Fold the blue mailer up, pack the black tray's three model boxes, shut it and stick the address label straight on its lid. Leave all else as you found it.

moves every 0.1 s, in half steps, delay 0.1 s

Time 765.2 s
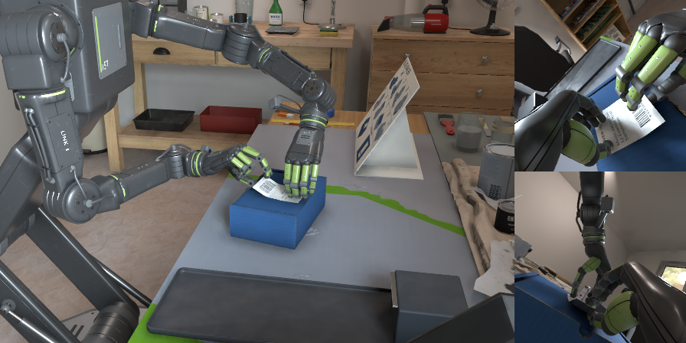C522 R503620541580550467547414481021t515527625i523562625m506563625r490541565l478539559e406614500 L522623535500600500536500593030t515476624i521431625m504431625r487430621l473428609e488555611

R487496505t500503500 Lt499500500m500497501
R487496505t499503499 Lt500495500i500502500m500500501
R485496506t499503499 Lt501491498i500504499m500501500
R485494508t499503499 Lt501490498m500502500
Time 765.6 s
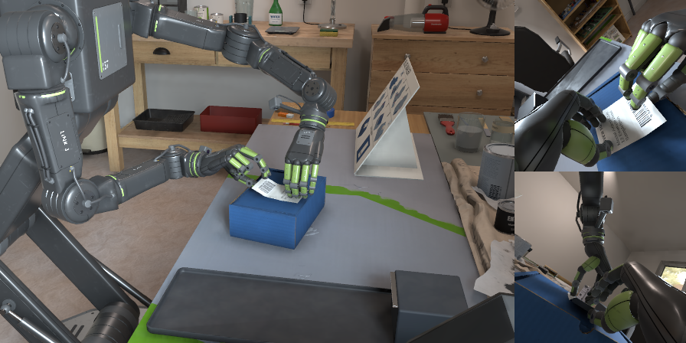C522 R501620542580550467547414481019t516528625i524562626m506563625r490540566l478539559e405614500 L522623534500600500536500593029t515476624i521431625m505431625r487430621l473428609e488555611

R485494508t500503499 Lt500495499
R487496507t500503499 Lt500501501i500500501m499499501
R487496507 Lt499504501i500498501r500507500l500507500
R485496508 Lt499505501
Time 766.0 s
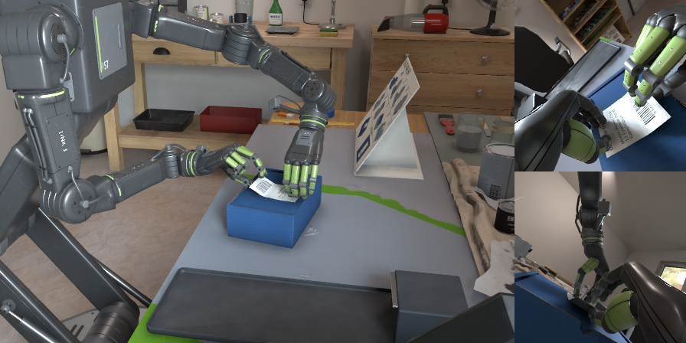C522 R499620543580550467547413481017t515530625i524562626m506563625r490540566l478539559e404614501 L522624534500600500536500593017t516467623i521436624m505435624r487430621l473428609e488555611

R488498503t500501500 Lt499505501i500497501m500497501r500499500l500498500
R494498501 Lt499505501i500497501
Rt500499500 Li500496501
R500498500t500499500
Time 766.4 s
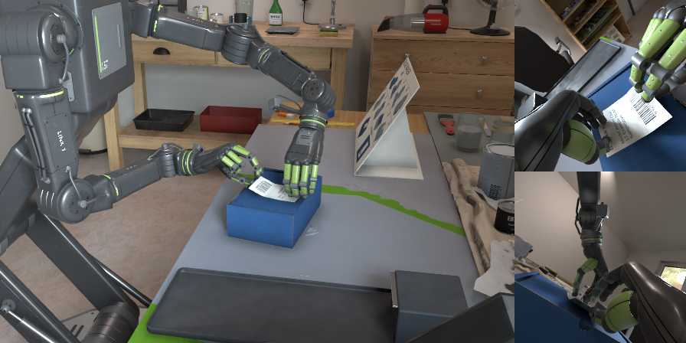C522 R497620544580550467547414481015t515532624i524562626m506563625r490540566l478539559e402614501 L522623535500600500536500593020t516469623i521435624m504434624r487432621l473430609e488555610

Lt499505501
hold
hold
R494498501
R490498502
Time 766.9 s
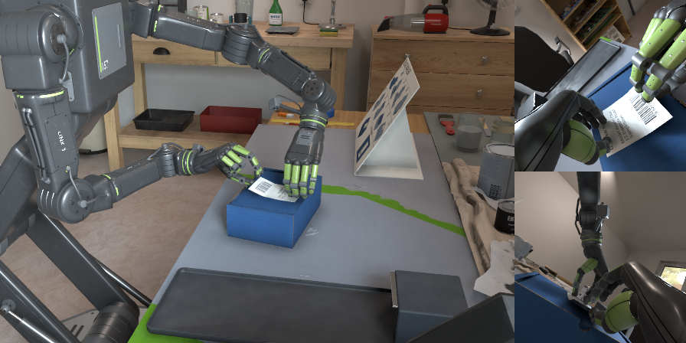C522 R497620544580550467547414481016t515531624i524562626m506563625r490540566l478539559e402614501 L522623535500600500536500593021t515470623i521435624m504433624r487430621l473428609e488555610

R488498503
R490498502
R491498504
R491500504
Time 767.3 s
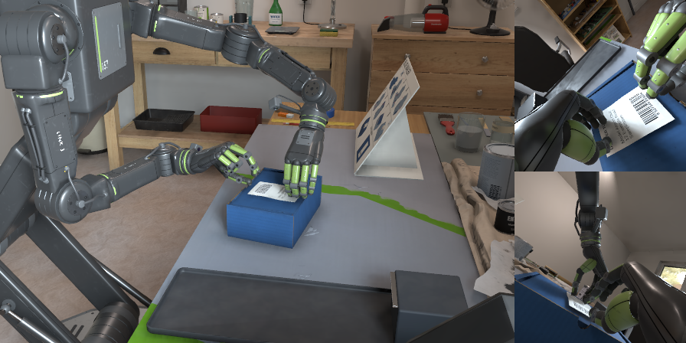C522 R495619544580550467547414481016t515531624i524562626m506563625r490540566l478539559e401614501 L522623535500600500536500593021t515470623i521435624m504433624r487430621l473428609e488555610

R492500502
hold
hold
hold
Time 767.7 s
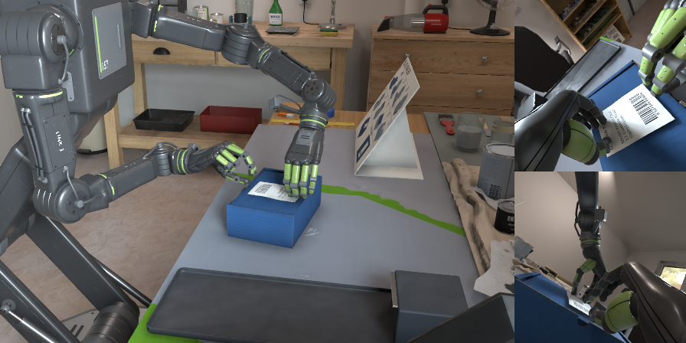C522 R494620545580550467547414481016t515531624i524562626m506563625r490540566l478539559e400614501 L522623535500600500536500593021t515471623i521435624m504433624r487430621l473428609e488555610

hold
hold
R500500500
hold
R500498500
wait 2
R481486482
R465474465t500499500i500501499
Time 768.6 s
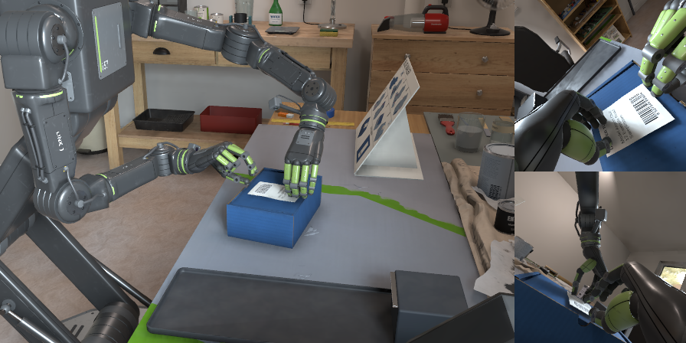C522 R494620545580550467547414481016t515531624i524562626m506563625r490540566l478539559e401614501 L522623535500600500536500593021t515471623i521435624m504433624r487430621l473428609e488555610

R460470454500498500500
R466474453500496502500t500497500i500503500m500503500 L499506502
R480480449501492506500 L499492502
R491486447502490510500t500496500i500505500m500505500 L495478503
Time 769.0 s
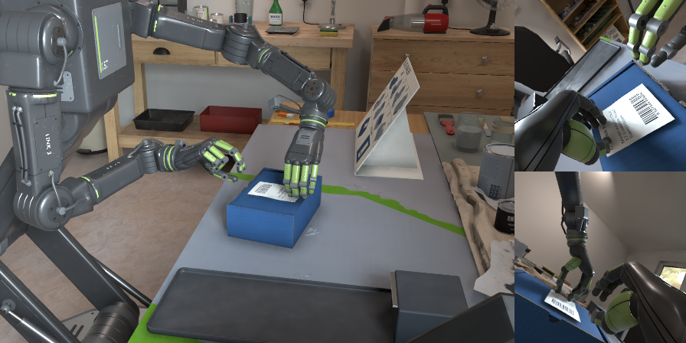C522 R487614537580551469548414482018t515530624i524563625m506563625r490540566l478539559e393614492 L522623535500600500536500593022t515471623i521435625m504433624r487430621l473428609e488555611

R497488445503488514500 L477476507t500503501m500498501e503478530
R497490445501486514500t500495500i500505500m500505500 L455486517i500499500
R497490445501486512500e494474421 L446494523t500501500
R500490447501486512500t500494500i500505500m500505500 L451500520
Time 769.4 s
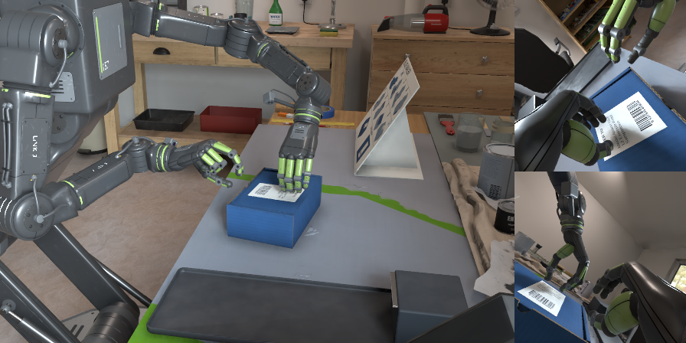C522 R486612525577559477557419485028t515526624i524569625m506569625r490540566l478539559e389611477 L518620536500600501536499593030t515476625i521431625m504431625r487430621l473428609e489552617

R501490444503486514500 L472508511
R501490444503486514500t500495500i500505500m500505500 L491516504
R499490445501484514500 L498518500
R500490447501484514500t501495500i500505500m500505500 L498512500
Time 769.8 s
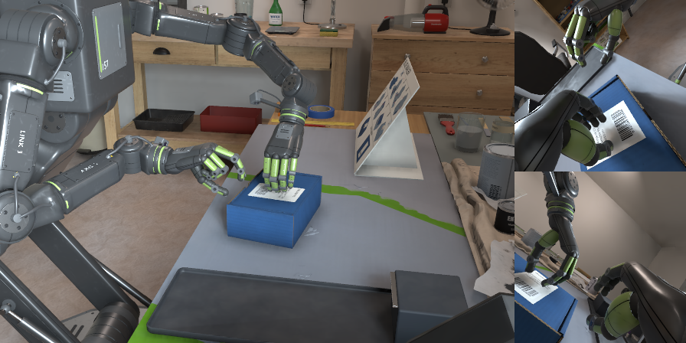C522 R486611513573567486566426491039t514520624i524574625m506574625r490540566l478539559e388603460 L511622539500600500536499593030t515476624i521431625m504430626r487430621l473428609e488552622

R500490447503486514500 L496490501
R500490447503486514500t500495500i500505500m500505500e508428420 L489474505
R500490447501486514500e510418422 L466474514
R502490446501486514500t500495500i500505500m500505500 L444490524
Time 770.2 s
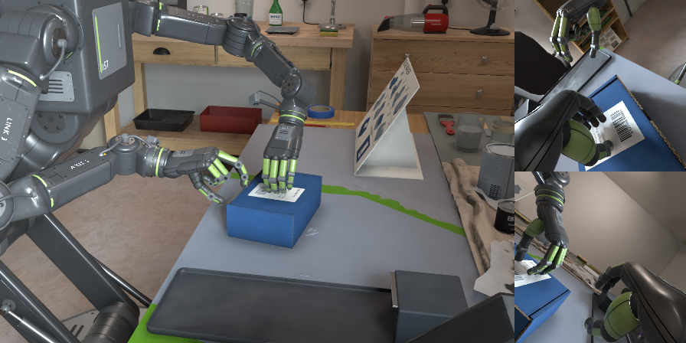C522 R486610502566575496575433498050t515515624i524579625m506580625r490540566l478539559e389589443 L510621539500600500536500593030t515476624i521431625m504430626r487430621l473428609e488551623

R502488446501486514500 L454504521
R501490451501488512500 L478514511e498500509
R499494469502492508500 L495520503
R499496488 L500520500
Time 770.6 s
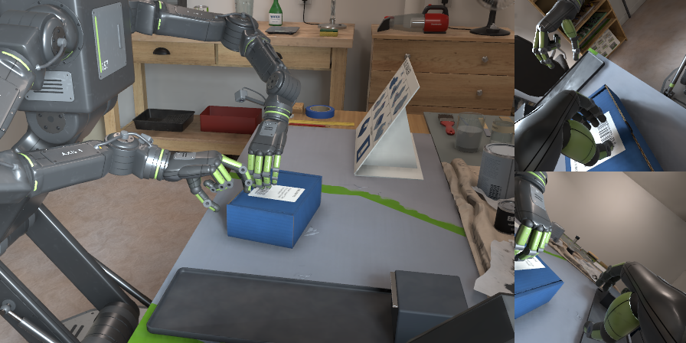C522 R486608490558581503581441505059t515510624i524584625m506584625r490540566l478539559e390570429 L502622543500600500536499593030t515476624i521431625m504430626r487430621l473428609e487550629

hold
L499504502
hold
hold
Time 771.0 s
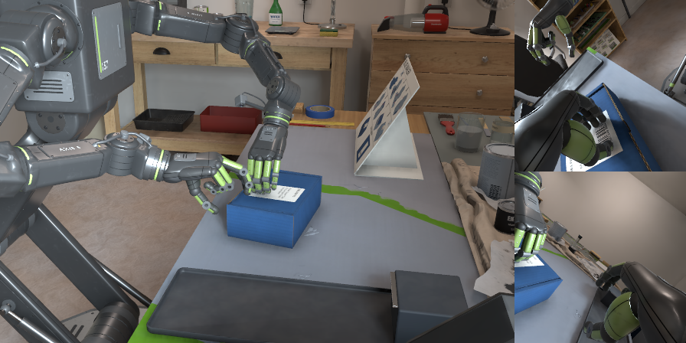C522 R486608489557582504582443506059t515510624i524584625m506584625r490540566l478539559e390567427 L502624542500600500536500593030t515476624i521431625m504431625r487430621l473428609e487551629

hold
hold
R499498504
hold
Lm499498501
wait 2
L499480504t501499500
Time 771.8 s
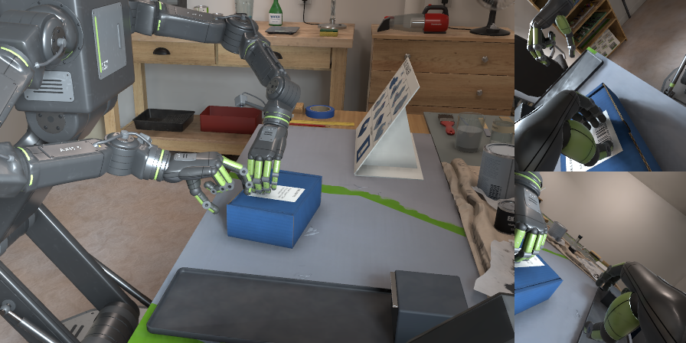C522 R486608489557582504582443506059t515510624i524584625m506584625r490540566l478539559e390567428 L502624542500600500536500593030t515476624i521431625m504431625r487430621l473428609e487551629

L504458507500498500500t501503500i499496500m500494501r500496500l500497500
L522450525498494500500t500503500i500496500m501496500
L543456550496488501500t500506500i500494500m501495499r500494500l500494500
L559462566494484501500t500505500e485484549
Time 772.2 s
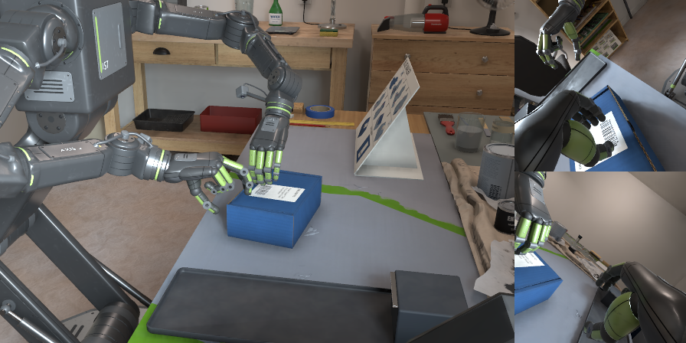C522 R486608489557582504582443506059t515510624i524584625m506584625r490540566l478539559e390567428 L504617544500600500535500594035t515478624i521428625m504427626r487427621l473426609e486548632

L564464571494482501500t500506500i500495500m500496500r500495500l500495500e484488545
R499498502 L567466573494482501500t500506500i500495500m500495500r500495500l500495500e486490538
L566468571494482501500t500505500i500495500m500495500r500495500l500495500
L567466573494482501500t500506500i500494500m500494500r500494500l500494500
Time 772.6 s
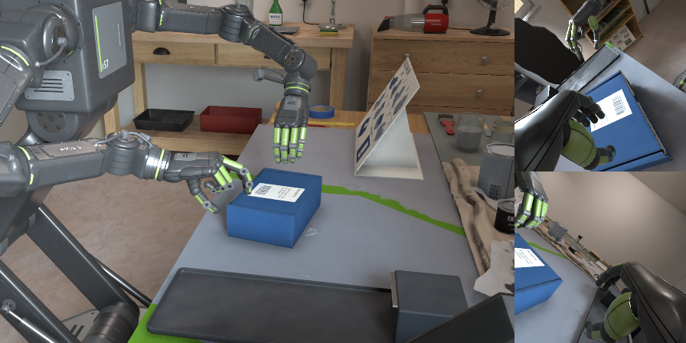C522 R486608489557582504582443506059t515510624i524584625m506584625r490540566l478539559e390567428 L518610559499600495522505597048t515485624i521422625m504422625r487421621l473419609e483545642

L561468568494482501500l500496500
L534482541
L512492516
hold
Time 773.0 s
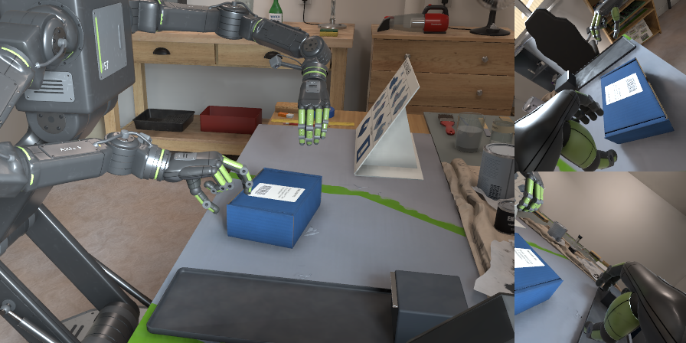C522 R486608489557582504582443506059t515510624i524584625m506584625r490540566l478539559e390567428 L530604572499600491511509599059t515490624i521416625m504416625r487416621l473413609e480545647

L498498499
hold
hold
hold
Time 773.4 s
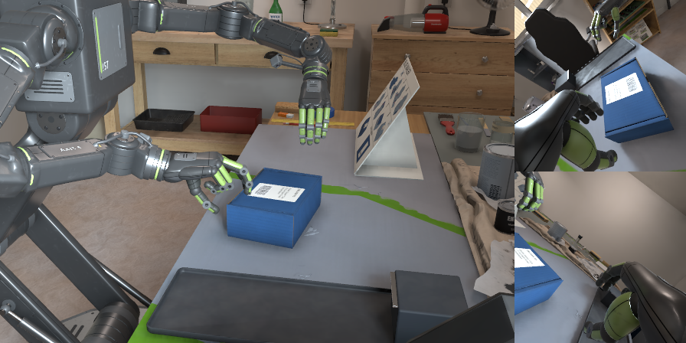C522 R486608489557582504582443506059t515510624i524584625m506584625r490540566l478539559e390567428 L530604572499600492511508599059t515490624i521416625m504416625r487416621l473413609e480545647

L498500500
hold
hold
hold
hold
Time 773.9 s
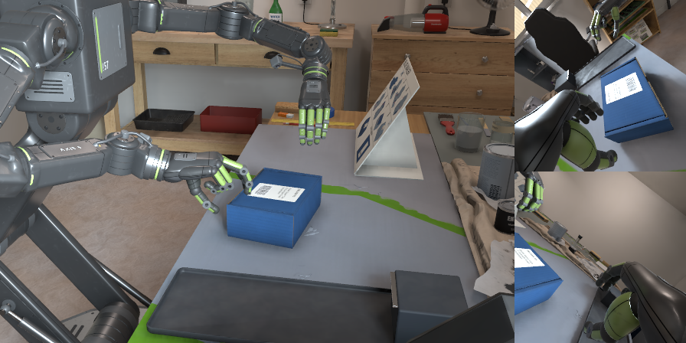C522 R486608489557582504582443506059t515510624i524584625m506584625r490540566l478539559e390567428 L530604572499600492511508599059t515490624i521416625m504416625r487416621l473413609e480545647

hold
hold
hold
hold
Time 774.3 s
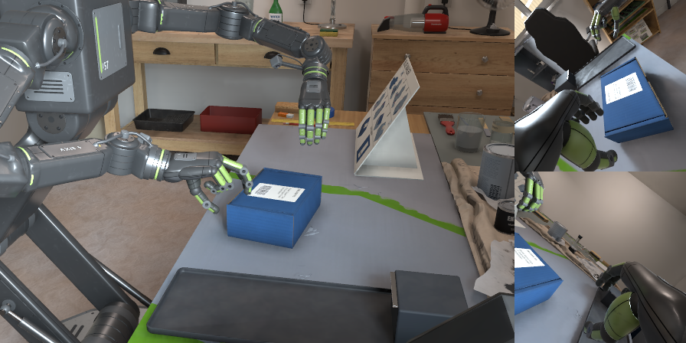C522 R486608489557582504582443506059t515510624i524584625m506584625r490540566l478539559e390567428 L530604572499600492511508599059t515490624i521416625m504416625r487416621l473413609e480545647

hold
hold
hold
hold
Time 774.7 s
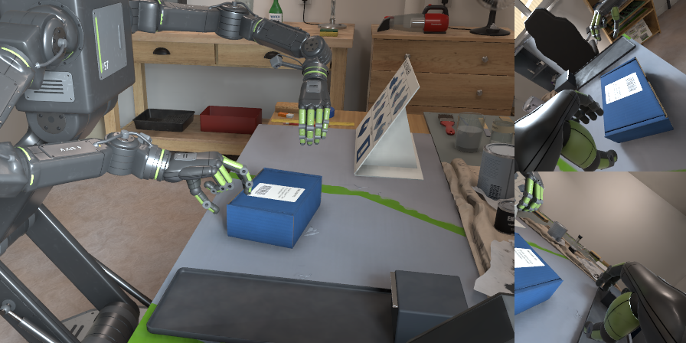C522 R486608489557582504582443506059t515510624i524584625m506584625r490540566l478539559e390567428 L530604572499600492511508599059t515490624i521416625m504416625r487416621l473413609e481545647

done
